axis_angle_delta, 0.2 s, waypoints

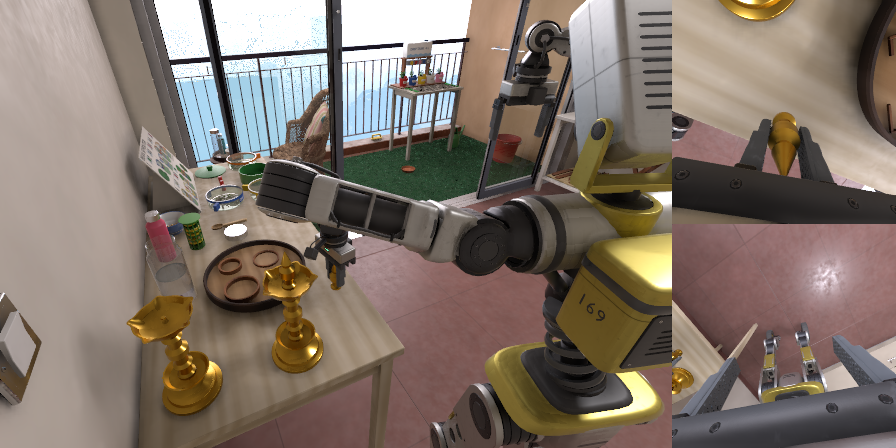R 400 -55 417, 0 0 -100, 0 -100 0, 110. L 315 414 83, 0 0 -100, 87 49 0, 31. Base. Camera -357 485 689, 84 -9 -54, -13 -99 -2

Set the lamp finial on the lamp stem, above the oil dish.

right position: 0.0 0.0 0.0
left position: 0.4 9.6 11.4; rotation: 0.01 0.00 1.00 24.0; gripper: 0.0
base: 0.0 0.0 0.0
